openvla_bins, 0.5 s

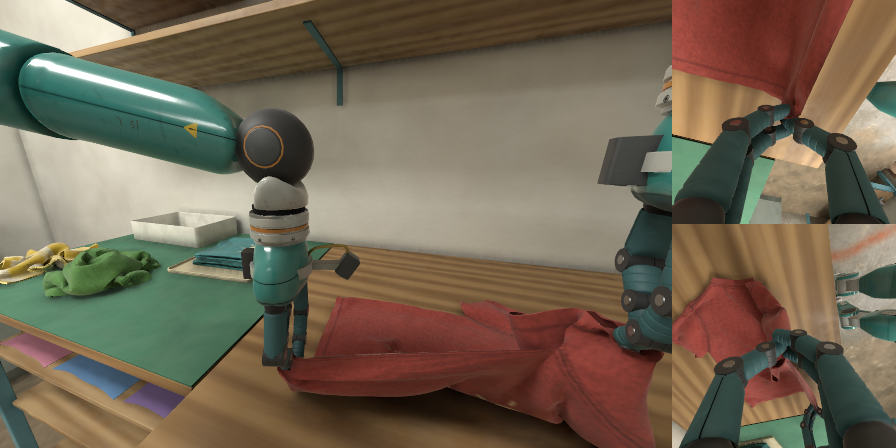R 226 76 159, 0 97 24, -53 20 -82, 0, tips 0 -5 144, 12 -4 143, -12 5 146. L -59 157 271, -1 97 24, -4 24 -97, 0, tips 0 7 143, 12 0 145, -12 3 143. Base. Head 18 14. Camera 288, 0 -97 -24

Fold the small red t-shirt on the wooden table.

131 120 133 128 128 128 0 128 128 128 128 128 128 128 128 128 130 114 132 128 132 129 0 128 128 128 128 128 128 128 128 128 128 128 128 128 128
